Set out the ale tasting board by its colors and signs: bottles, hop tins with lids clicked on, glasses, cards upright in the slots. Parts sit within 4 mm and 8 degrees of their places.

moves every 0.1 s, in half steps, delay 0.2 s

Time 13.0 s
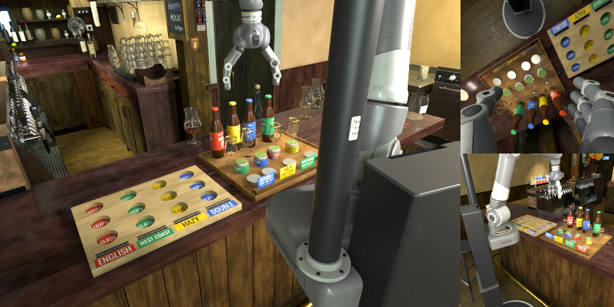C528 R512565494499600505400499495132t500420676i530576678m500576678r470576678e574487411

R442542578513488505500t500507500i500487500m500487500r500487500e489544584
R442540578513488505500t500507500i500488500m500488500r500488500
R442540578513486505500t500508499i500488500m500488500r500488500
R444542579512486506500t500509499i500488500m500488500r500488500
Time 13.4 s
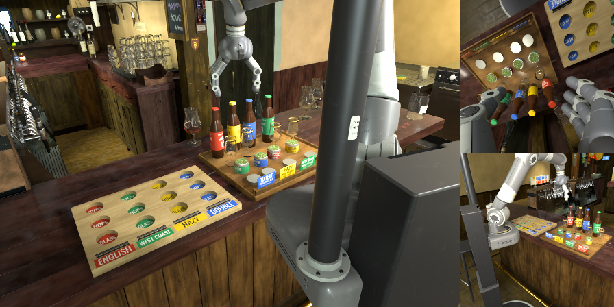C528 R499575511496599512401498485110t500428676i530561678m500561678r470561678e573497432

R444542579512486506500t500510499i500488500m500488500r500488500
R448538577512486506500t500510500i500495500m500495500r500495500
R450536571512488506500t500511500i500495500m500495500r500495500
R464532553512492504500t500511500e481540537
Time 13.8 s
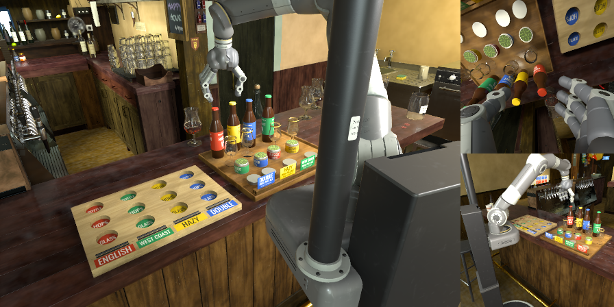C528 R486584529491598519403496474087t500438676i530548678m500548678r470548678e566508447

R478528534507494504500t500511500e493528523
R492516516t500504500i500497500m500497500r500497500e499512511
R500502504504500502500i500499500m500499500r500499500e504500502
Rt500503500i500498500m500498500r500498500
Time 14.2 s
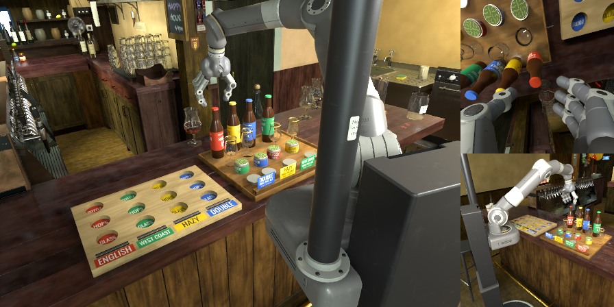C528 R479592539487596523405495468072t500449676i530545678m500545678r470545678e560517456

Rt500512499i500495500m500495500r500495500
Rt500501500i500501500m500501500r500501500
Rt500501500
hold
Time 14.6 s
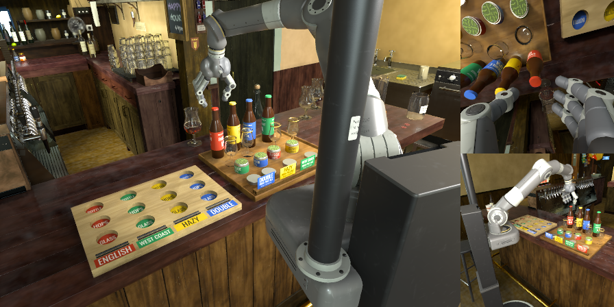C528 R479591539487596524405495469063t500455675i530542678m500542678r470542678e560517456

R500500500
hold
R503514499
R504530497
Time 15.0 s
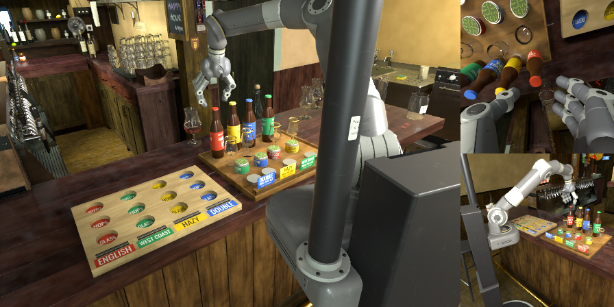C528 R479591539487596524405495469067t500454676i530544678m500544678r470544678e560517456

R504552497
R501570498
R500582500
R500582500
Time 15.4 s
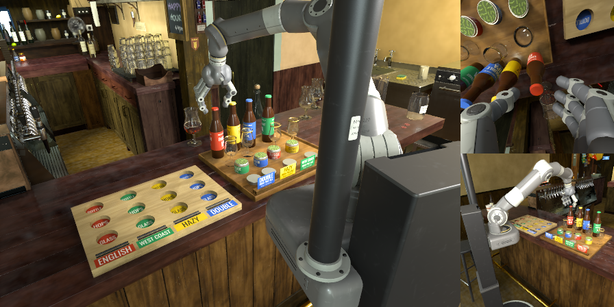C528 R479600539487596524405495469067t500454676i530544678m500544678r470544678e561518457

R501580498e504532522
R501576498t500502500i500498500m500498500r500498500e504532522
R500560500t500503500e501524516
R498542499t500501500
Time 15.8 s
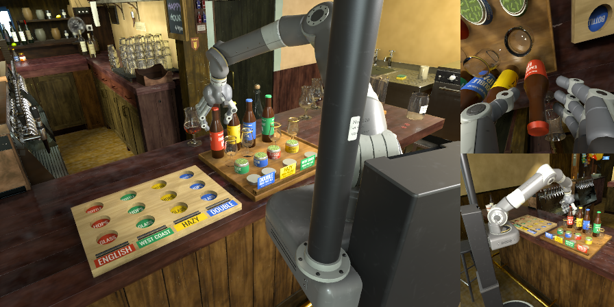C528 R479618539487596524405495469067t500454676i530544678m500544678r470544678e562524461

R500522500t500504500i500498500m500498500r500498500
Rt500501500
Rt500505500i500498500m500498500r500498500
Rt500499500i500499500m500499500r500499500
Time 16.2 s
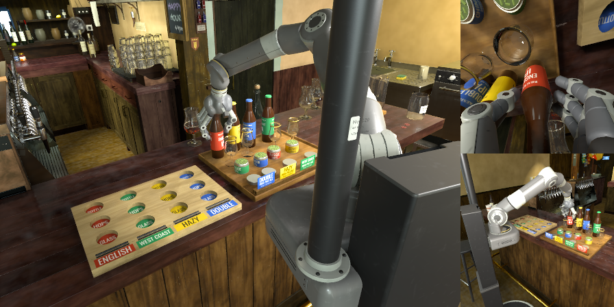C528 R479626539487596524405495469063t500456676i530542678m500542678r470542678e562528464

Rt500502500i500498500m500498500r500498500
Rt500505500i500495500m500495500r500495500
Rt500505500
Rt500505500i500495500m500495500r500495500
